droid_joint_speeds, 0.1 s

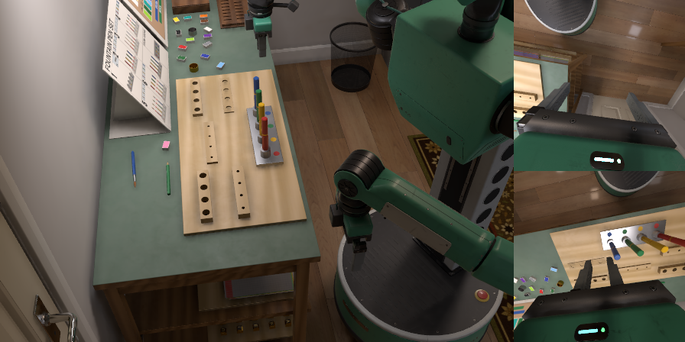R joints 68 110 -59 131 102 -92 48, 314 -507 238, 1 0 -100, 42 91 0, 28. L joints 90 43 -78 111 -85 102 -137, 531 178 244, 0 0 -100, 42 91 0, 110. Torso joints 591. Base. Camera 1037 691 1230, -34 -59 -73, -85 53 -4

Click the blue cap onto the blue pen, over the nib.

[0.07, 0.37, -0.04, -0.04, 0.13, -0.06, -0.39, 0.74, 0.00, 0.00, 0.00, -0.01, 0.00, 0.00, -0.01, 0.00, -0.001, 0.000, 0.000, 0.00]
